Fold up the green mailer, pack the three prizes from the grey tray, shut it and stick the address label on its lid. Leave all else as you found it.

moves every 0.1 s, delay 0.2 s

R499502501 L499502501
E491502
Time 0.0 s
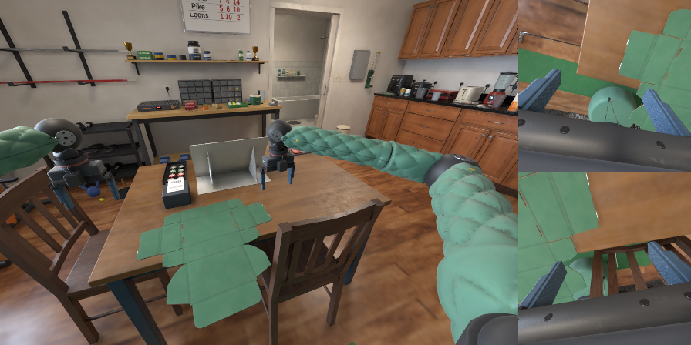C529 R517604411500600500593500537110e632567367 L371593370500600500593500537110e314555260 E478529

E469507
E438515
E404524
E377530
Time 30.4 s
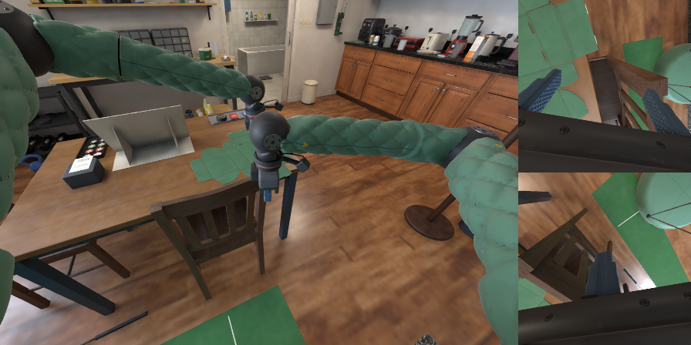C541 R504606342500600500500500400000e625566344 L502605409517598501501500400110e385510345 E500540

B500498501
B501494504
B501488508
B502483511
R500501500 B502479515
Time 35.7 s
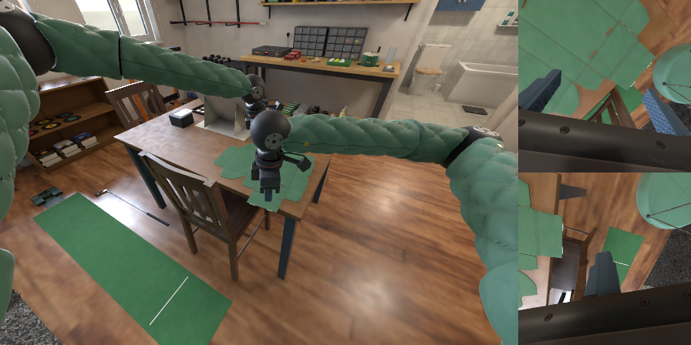C541 R505606342500600500500500400000e626565345 L503604409517599501501501400110e386509346 E500540

B506454529
B507451531
B509447533
B509445535
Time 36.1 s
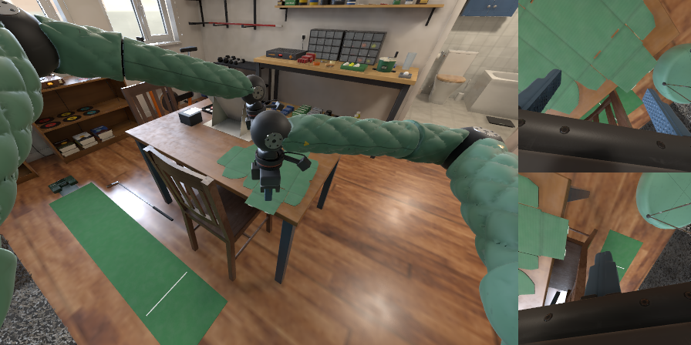C541 R507605344501600500501500400000e631566347 L504604411518598501501501400110e391510350 E500540

B510442538
B510439539
B510439539
B511437541
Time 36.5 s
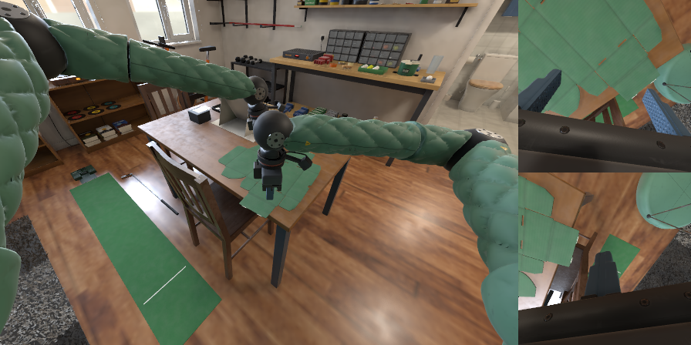C541 R507606345500600500500500400000e630567346 L505605412517599500501500400110e391511350 E500540

B511435542
B511437541
B512435542
B511435542
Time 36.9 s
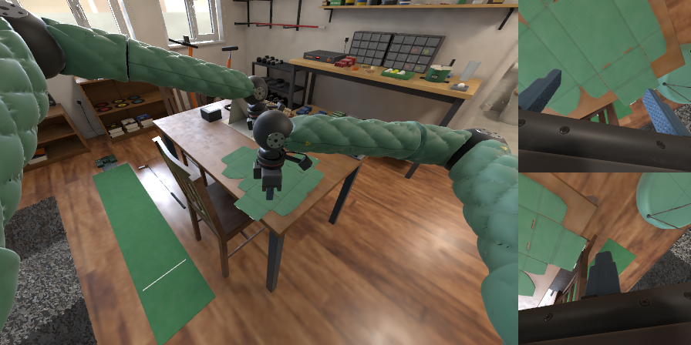C541 R507606345500600500500500400000e631567346 L505605412517598501501501400110e392510350 E500540

B511434542
B511437540
B511435542
B510439540
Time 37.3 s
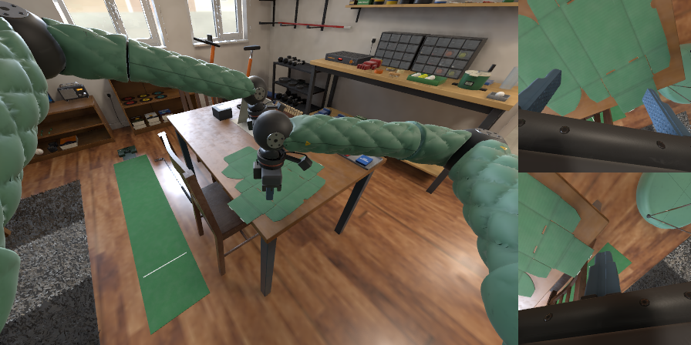C541 R507606345500600500500500400000e630566346 L505605412517599501501501400110e391510350 E500540

B510439539
B510442537
B510443537
B509447534
